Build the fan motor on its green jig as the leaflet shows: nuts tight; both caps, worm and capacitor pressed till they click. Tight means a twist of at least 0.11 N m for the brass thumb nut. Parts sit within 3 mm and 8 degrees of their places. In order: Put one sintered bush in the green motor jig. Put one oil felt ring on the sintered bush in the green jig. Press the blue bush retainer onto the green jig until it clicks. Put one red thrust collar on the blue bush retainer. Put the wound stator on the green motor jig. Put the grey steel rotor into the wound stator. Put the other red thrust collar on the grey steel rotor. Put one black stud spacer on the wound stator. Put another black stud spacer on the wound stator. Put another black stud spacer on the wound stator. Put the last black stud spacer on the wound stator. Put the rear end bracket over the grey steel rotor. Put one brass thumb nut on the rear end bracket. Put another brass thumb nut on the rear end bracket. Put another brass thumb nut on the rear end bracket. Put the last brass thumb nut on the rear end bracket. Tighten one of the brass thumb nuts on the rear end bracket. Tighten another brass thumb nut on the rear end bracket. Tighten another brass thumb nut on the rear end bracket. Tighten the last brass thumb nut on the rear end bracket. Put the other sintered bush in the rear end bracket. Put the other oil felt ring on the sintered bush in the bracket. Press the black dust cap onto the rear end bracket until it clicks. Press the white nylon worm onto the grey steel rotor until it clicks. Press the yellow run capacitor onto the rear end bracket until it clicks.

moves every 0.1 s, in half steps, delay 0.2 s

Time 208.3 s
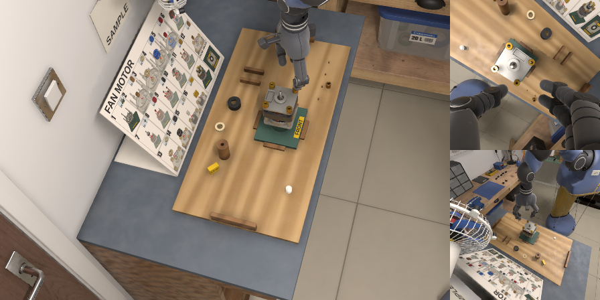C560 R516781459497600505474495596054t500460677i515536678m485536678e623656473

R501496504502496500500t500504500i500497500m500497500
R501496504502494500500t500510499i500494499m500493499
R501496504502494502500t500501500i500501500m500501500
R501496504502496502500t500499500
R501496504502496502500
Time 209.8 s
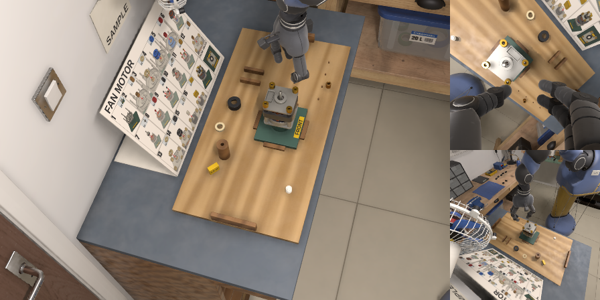C560 R515783463496600508463491593048t500464676i515534678m485534678e621656472

R504516497
R502510498
hold
hold
R504496499
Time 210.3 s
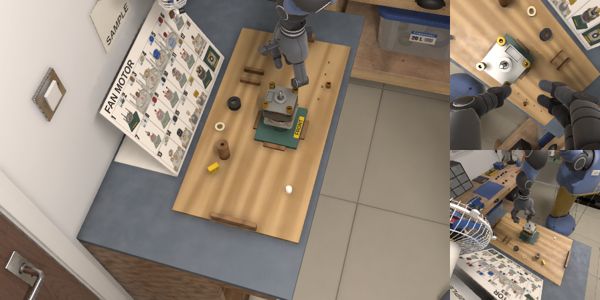C560 R515788463496600508463491593048t500464676i515534678m485534678e620658474

hold
R504500497
R502510498
R506516499502516500500
R518510501502556500500
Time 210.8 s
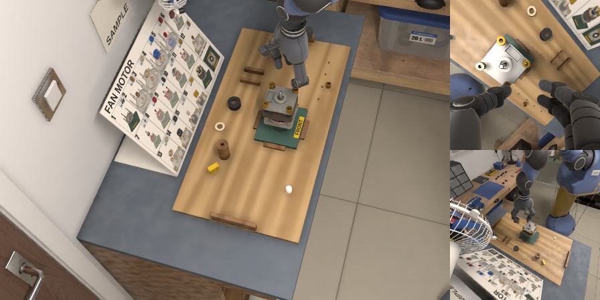C560 R515789463496600508464491593047t500464676i515534678m485534678e619659474

R529508503502588502500t500499501
R533508500502602502500
R534508496502602500500t500498502
R531506489502602498500
R529508483502602498500t500498502
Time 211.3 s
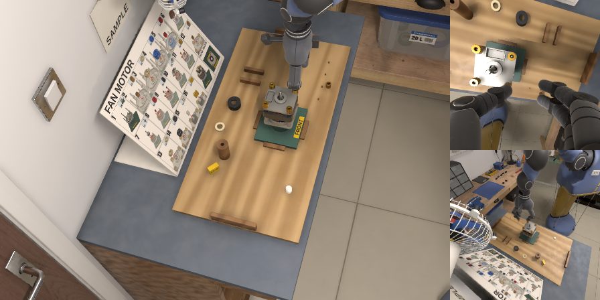C560 R521789463502600508534492594047t500465676i515534678m485534678e621664480

R527508479504602497500t500497502
R522508476503600495500t500496502
R518508473501598496500
R513508471501596496500t500496501
R509508470501596496500t500495501
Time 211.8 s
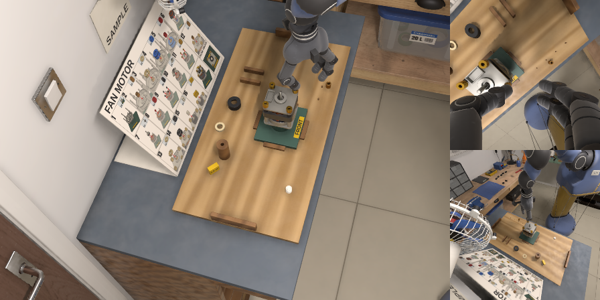C560 R526789457506600502595494530046t500466677i515534678m485534678e622673487

R503508469501596494500
R499508472499592494500t500495501
R493508473497588496500e487518506
R490508475497588496500t500495502e490508502
R486508476497592496500e488526510
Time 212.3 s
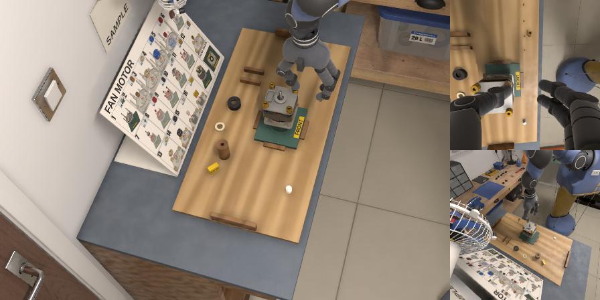C560 R526789450506600496585493448047t500465676i515534678m485534678e621681492

R482508479497594496500
R477510486498596498500
R476510490496596499500
R475510494496596499500
R476510500496592499500e492532514
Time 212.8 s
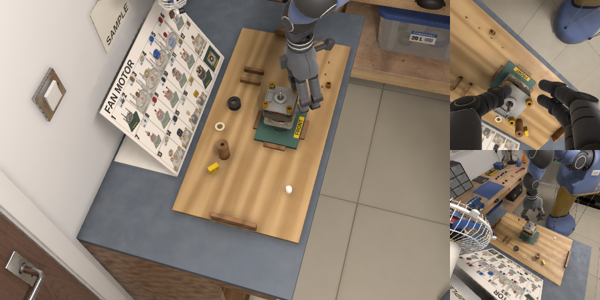C560 R520789446500600492516493402048t500464677i515534678m485534678e619688495

R476510502496590501500e501506504
R479510508496592503500e501516508
R480510514496598503500t500496501e499538518
R481510520494600503500e500546522
R486510523496598503500e499538518
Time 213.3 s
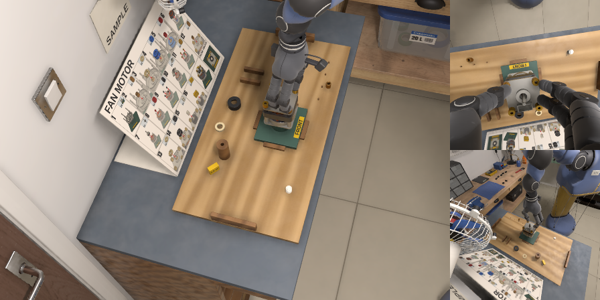C560 R512789448493600495429492430048t500463677i515534678m485534678e617691496

R490510522496596503500t500496501e505502503
R494510525498598502500e506496501
R501510528499602504500e506514509
R505508528499602504500t500496501e506518511
R511508527499598504500e510490498
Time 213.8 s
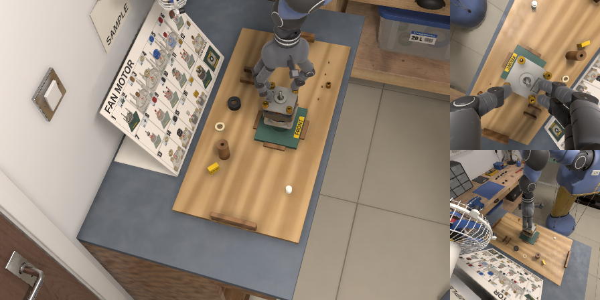C560 R509789455492600501400492502047t500465676i515534678m485534678e617690495

R512508524501594504500e506490497
R511508514503564504500e503504504
R505508505503528504500
Rt500495502
hold
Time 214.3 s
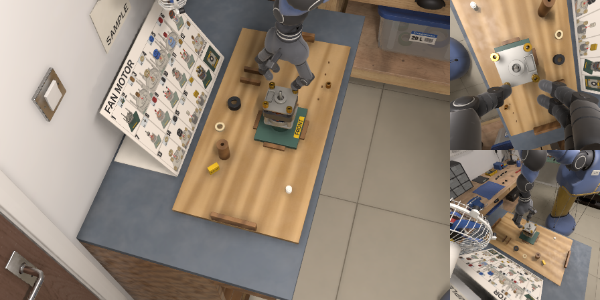C560 R511789460493600505422491562048t500464676i515534678m485534678e617688494

R502508498500500502500
R504502497e504500501
R504494497503498504500e507480491
R500492490503474504500t500496501e509462482
R497492480500444502500e507466483
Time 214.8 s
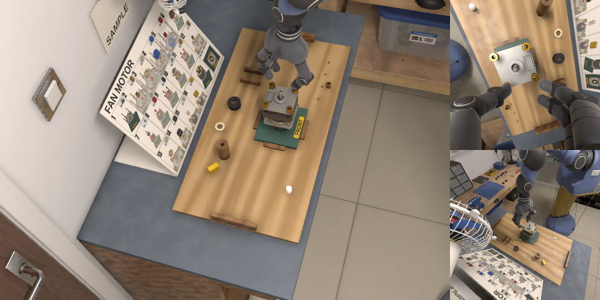C560 R511789460493600505421491561049t500463677i515534678m485534678e618685493

R496492476500424502500t500499500e504480489
R498496474500412502500t500502499e503490495
R501496471498402502500t500503499e503488495
R505496471498402500500t500503499
R509496472500406500500
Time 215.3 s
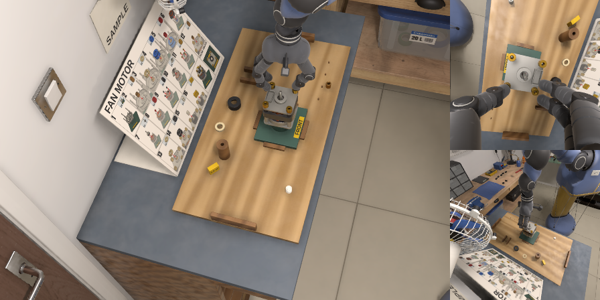C560 R509789454490600500401490496050t500462677i515534678m485534678e619677489

R514496473500410500500e500500500
R518496477498406500500
R525498478498400500500
R529496483500398500500
R532496486500398500500
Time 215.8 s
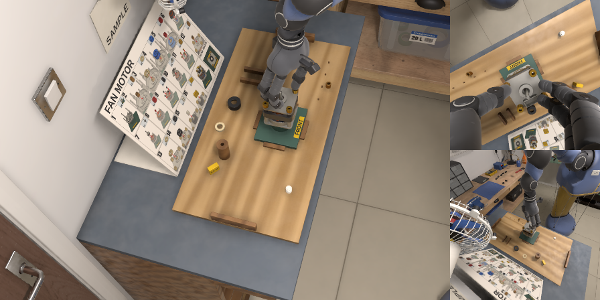C560 R514789447494600492448490415048t500464676i515534678m485534678e621673487

R531496493500400500500e501462469
R532498499498400500500e498458464
R533496502500400500500
R530496509500402500500
R529496513500404500500
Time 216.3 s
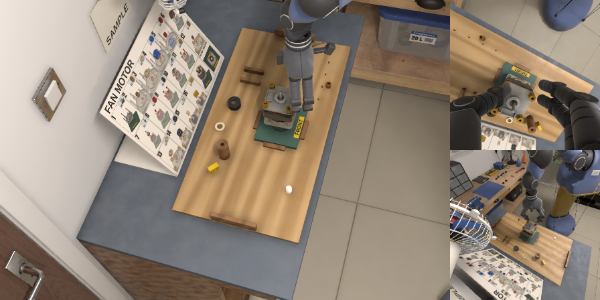C560 R521788446502600491528491404048t500464676i515534678m485534678e622661478

R523496518500404500500
R522496521500404500500
R519496525500404500500e485458446
R513496526500404500500
R507496527500406500500
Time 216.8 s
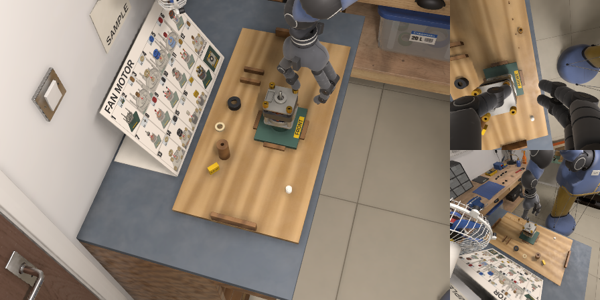C560 R527788451508600496592491462048t500464676i515534678m485534678e621650465

R501498528500404500500
R497498529500402500500
R493496528500402502500e479474447
R488494524500402502500
R485494521500402502500
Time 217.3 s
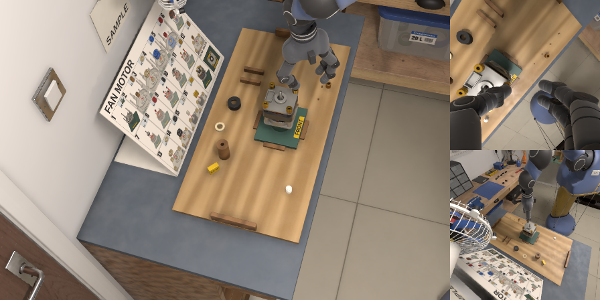C560 R526789459508600504587491548048t500464676i515534678m485534678e616640451

R480496516500404502500e480494479
R478498512500404502500e485504496
R475498508500400500500e489508504
R474498502500398500500e489508504
R471496497500398502500e489508504
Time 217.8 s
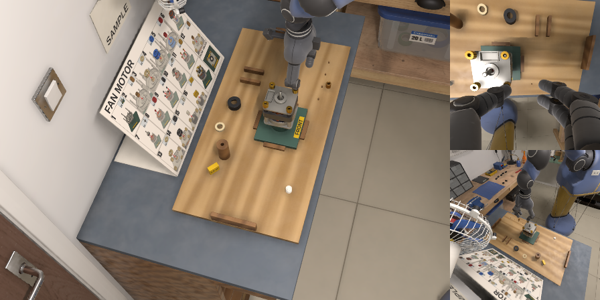C560 R520789463501600509516491598048t500464676i515534678m485534678e613637444

R479496494500422502500e490506504
R493496497500464502500
R502496498
R504496499500500500500
hold
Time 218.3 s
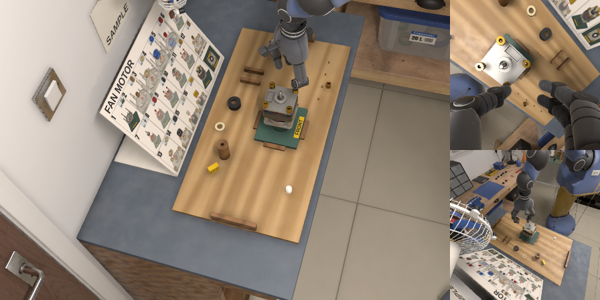C560 R515788463496600509463490593048t500464676i515534678m485534678e613637444

hold
R502504498
R502512498e489522530
R508514501500524500500e500536557
R519510505500560502500e504538560
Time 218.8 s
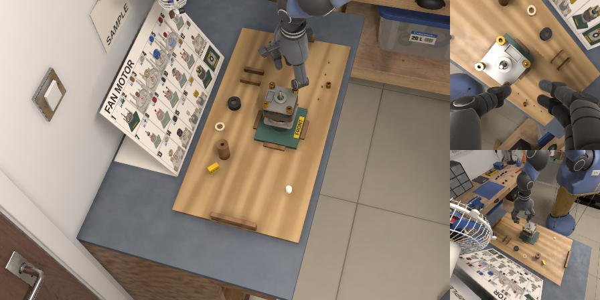C560 R515789463496600509463490593047t500464676i515534678m485534678e613638445

R527508505500586502500t500499501
R530508499502598500500
R532508495504604497500
R531508489504604497500t500498502
R529508483504604499500
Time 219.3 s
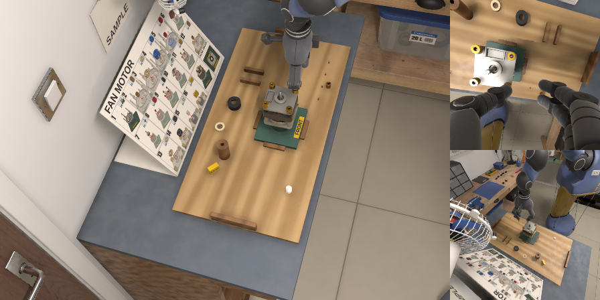C560 R521790462502600507535493593046t500465676i515534678m485534678e617645458

R527508479504604497500
R522508476503602495500
R518508473503602495500t500496501
R511508472501600496500
R507508470501598496500e488542537
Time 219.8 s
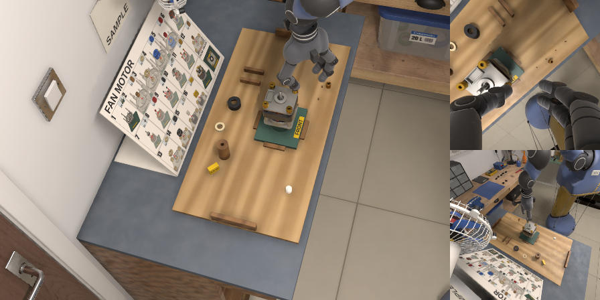C560 R526790457506600502596493527046t500466676i515534678m485534678e621654470

R503508471499596494500t500496502e486544535
R497508470499598494500
R491508471499598496500t500496502
R488510476497592496500
R486510480497586496500
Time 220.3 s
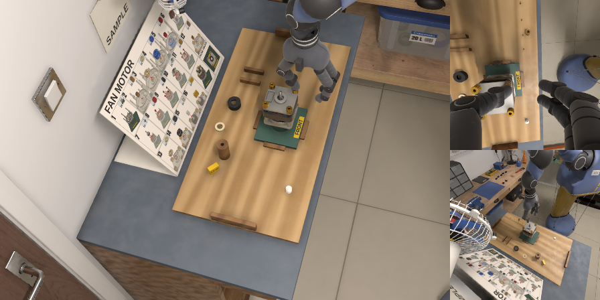C560 R525790449505600495576493436047t500465677i515534678m485534678e622664480

R485510482495584497500t500495501e486538523
R479510485495588497500e487534520
R476510490496594499500e489546528
R475510494496598499500
R474510500496600501500
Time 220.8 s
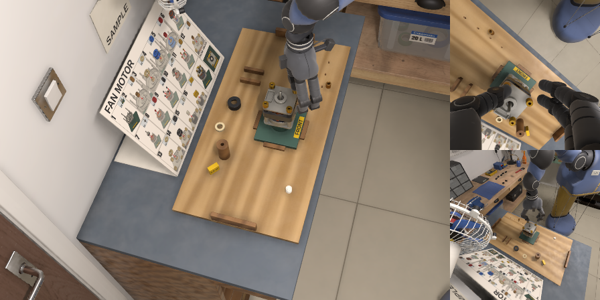C560 R519790446500600493514493401048t500464677i515534678m485534678e620673486

R475510506496600501500
R476510512496600501500
R478510516496602501500
R483510519496602503500e498546527
R486510525496604503500
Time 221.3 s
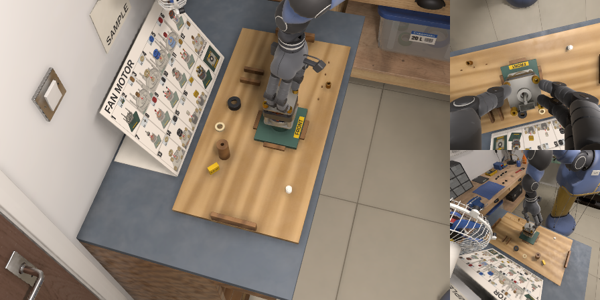C560 R512790448494600495431492429048t500464677i515534678m485534678e618683492

R492510526497606505500
R497510529499606504500
R501510528499604504500t500496502
R506510525501602504500e500528514
R512510524501598504500e503508506
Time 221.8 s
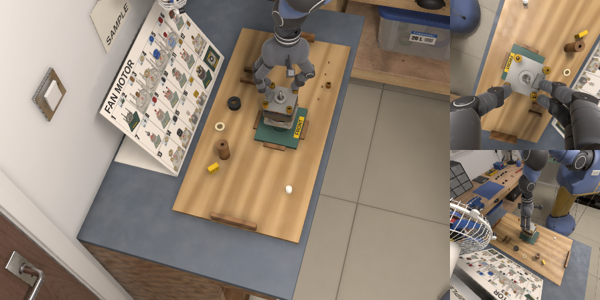C560 R509790456491600501401491515048t500464676i515534678m485534678e617690495

R511510518501574504500e504500501
R507510507501538504500e503506504
hold
hold
R500510498t500496501
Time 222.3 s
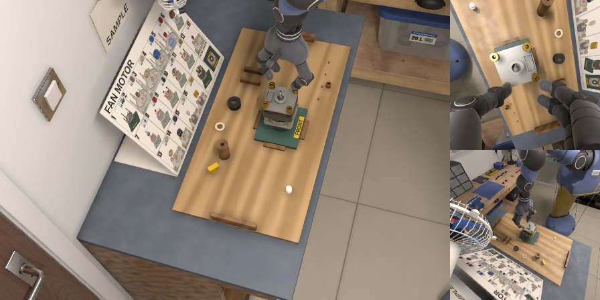C560 R511789460493600505422492562048t500464677i515534678m485534678e617689495

R500504498
R502496498e505486495
R501490492503484504500e509458480
R497490482503452504500e509460480
R496492476500430502500t500500499e506478489
R496494476498416502500t500503499e503488495
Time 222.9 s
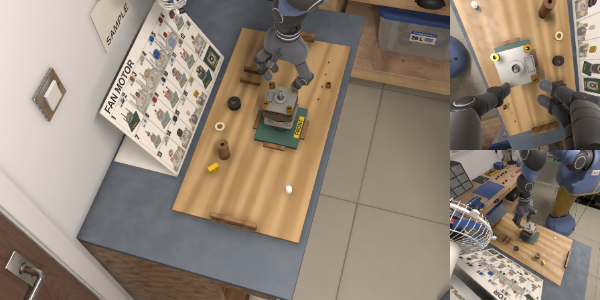C560 R510789459492600505413491548051t500461678i515534678m485534678e618682491

R500496474498404502500
R505496469500398500500
R511496468500396500500
R513496469498396500500
R518496475498402500500e504496497
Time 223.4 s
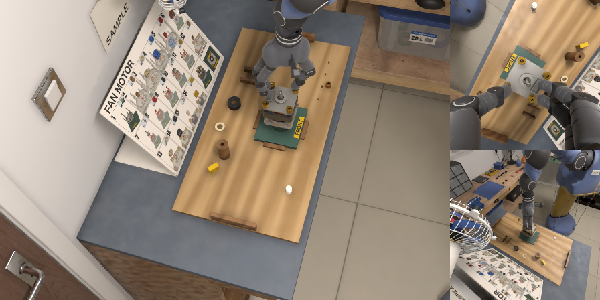C560 R510788451491600497407491464048t500463677i515534678m485534678e619676488

R523496480500408500500
R526496483500410500500
R528496487498406500500
R531498491498402500500
R532498497500402500500e499460470
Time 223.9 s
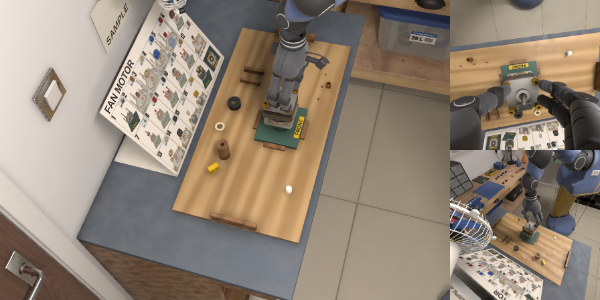C560 R515788446496600491469490406048t500463677i515534678m485534678e621671485

R533498502500400500500e497454462
R532496507500400500500e497454460
R529496513500404500500e495458458
R527496518500404500500
R522496521500404500500
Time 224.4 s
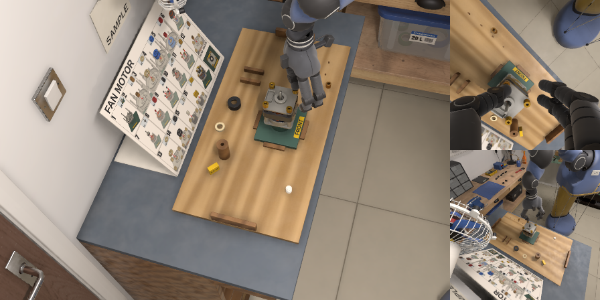C560 R523789447504600492555491417048t500463677i515534678m485534678e622658475

R518496523500404500500
R515496526500406500500
R509496527500404500500e483462446
R505496528500404500500e480464445
R498496527500404500500e479468447
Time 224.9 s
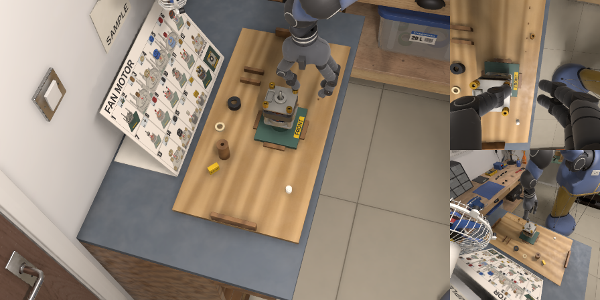C560 R527789454509600499599491491048t500463677i515534678m485534678e620647462

R493496528500402502500
R488496526500398502500
R484496523500398502500
R479498520500398502500
R476496512500398502500e480494477
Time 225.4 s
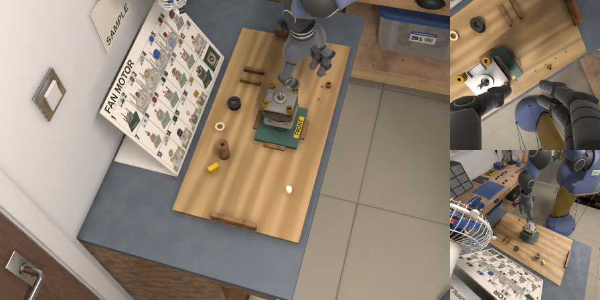C560 R524789461506600507568491573048t500464677i515534678m485534678e615639448

R475496508500400500500e485502494
R474496502500398500500e489508504
R473498498500396502500e490508504
R479496496500420502500e492506503
R491496495500460502500
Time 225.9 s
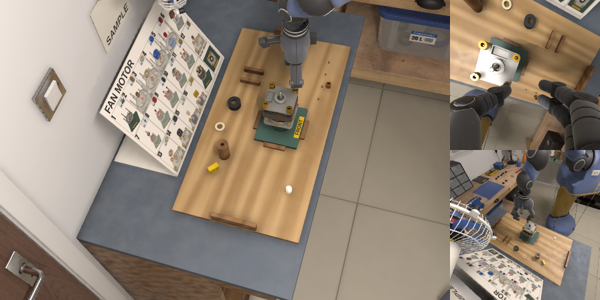C560 R516789463497600509472490596048t500464677i515534678m485534678e613638443

hold
hold
hold
R502506500e489516520
R504516499500506500500e491528540
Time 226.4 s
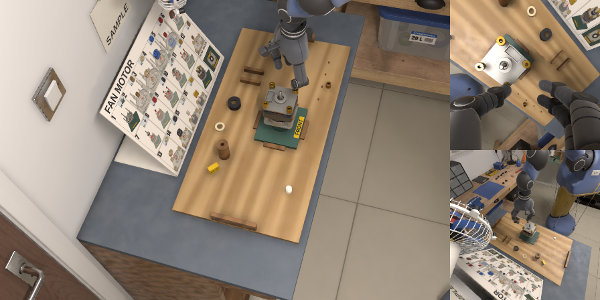C560 R515789463496600509463490592048t500464677i515534678m485534678e613637444

R514512502500538500500e497536555
R523510504500574500500
R529508503502592500500
R532508499504600499500
R533508490504604499500
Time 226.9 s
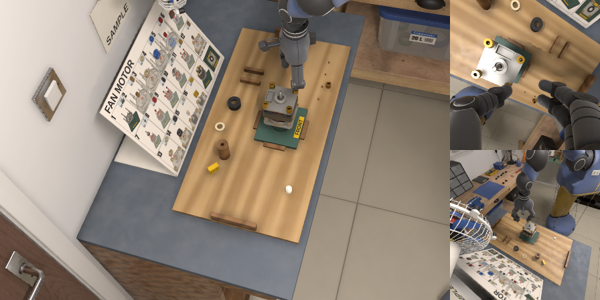C560 R519790463500600508515492599047t500465676i515534678m485534678e616643455

R530508485504604497500t500498501
R529508483504604497500
R525506478504602497500t500497502
R520508474502602498500t500496502
R515508471501602496500
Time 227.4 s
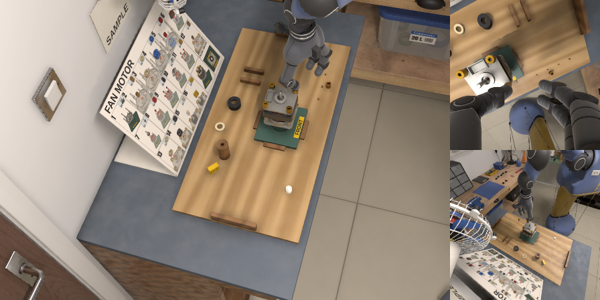C560 R526790458506600504588493546046t500466676i515534678m485534678e620651466

R511508470501598494500
R505508469501598494500
R499508470499598496500t500495502e486546537
R495508470499596496500
R491508473497594496500
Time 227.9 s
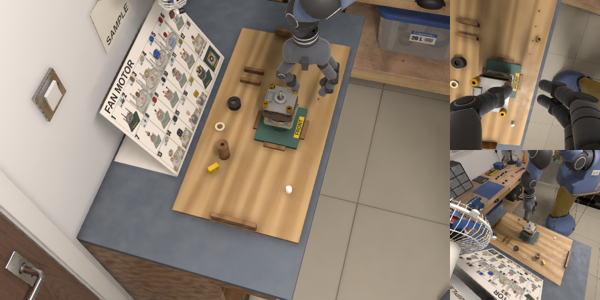C560 R526790452506600498594493467046t500466676i515534678m485534678e622661477

R486508478497590496500t500495502
R484508480495586497500
R481510483495586497500e487536520
R478510488496590499500t500495501e489536520
R476510490496594499500
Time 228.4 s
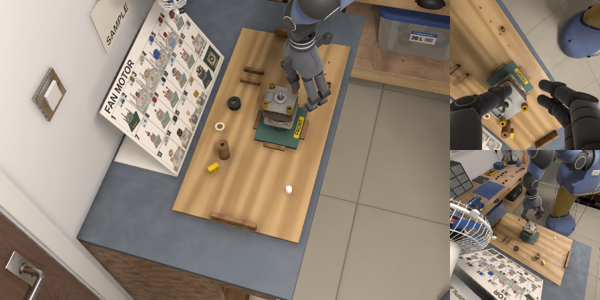C560 R521790446502600493533493406047t500465677i515534678m485534678e621670485

R473510497496598499500
R472510505496600499500t500496501
R473510509496600501500
R476510512496600503500
R479510518496602503500e498548527
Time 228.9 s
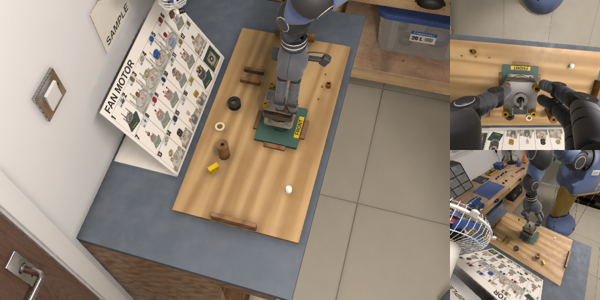C560 R514790447496600493454492411048t500464677i515534678m485534678e618680490

R484510523496604503500e498542523
R488510526498604502500
R493510528499604504500
R499510529499606504500
R505510530499604504500
